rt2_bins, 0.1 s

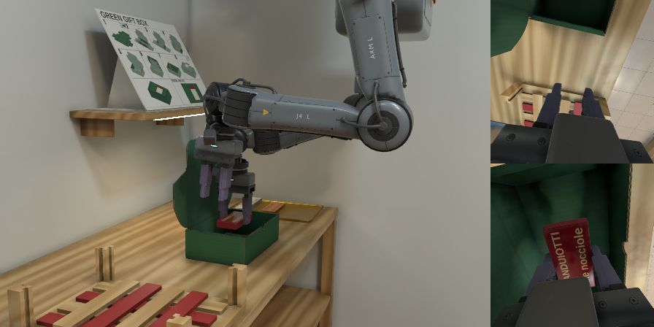R 362 8 884, 0 0 -100, -100 0 0, 56. L 322 214 996, 8 6 -100, -100 -1 -8, 34. Base. Camera -170 1205 1241, 38 -91 -16, -92 -39 1

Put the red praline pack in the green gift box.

0 128 128 118 128 128 128 109 128 128 128 128 128 128 163 128 128 128
